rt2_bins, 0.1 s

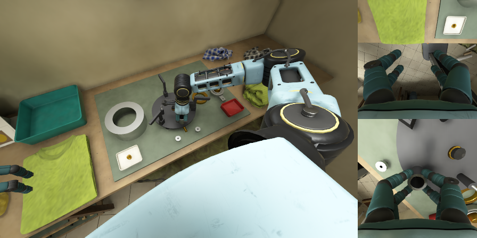R 395 -248 91, 0 0 -100, 80 -60 0, 14, tips 19 -15 129, 19 15 130, -19 16 130, -19 -16 130. L 347 294 313, 0 -3 -100, -11 -99 3, 62, tips 19 39 131, 19 -39 131, -19 -39 131, -19 39 131. Base. Head -34 59. Camera 110 -38 665, 43 -29 -86, -56 -83 0

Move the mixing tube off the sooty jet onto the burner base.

0 128 128 128 128 128 128 255 128 121 130 128 139 134 128 138 134 128 117 133 128 128 128 128 128 128 113 128 128 128 128 128 128 128 128 128 128 128 128 128 128 128 128 128
